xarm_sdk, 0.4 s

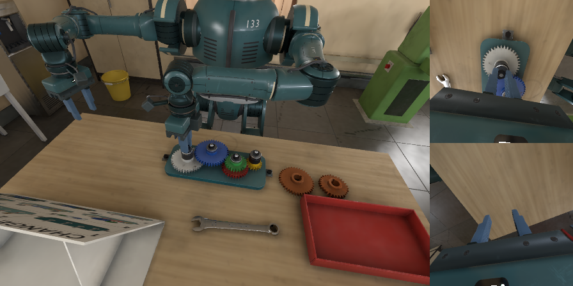R 365 -410 121, -1 0 -100, 97 -25 -1, 46. L 415 -81 81, 0 0 -100, -99 14 0, 16. Base. Camera 822 56 502, -71 -10 -69, -16 99 3
right.set_servo_cartesian([365.0, -410.1, 120.7, -179.7, 0.1, 75.6])
right.set_gripper_position(355)
left.set_servo_cartesian([414.6, -81.2, 80.7, 179.9, 0.2, -98.2])
left.set_gripper_position(123)
base.move(0.0, 0.0, 0.0)

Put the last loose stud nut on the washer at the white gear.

right.set_servo_cartesian([365.2, -410.3, 120.7, -179.7, 0.1, 75.6])
left.set_servo_cartesian([413.1, -80.5, 79.1, 179.9, -0.1, -151.3])
left.set_gripper_position(70)
base.move(-0.2, 0.1, 0.0)
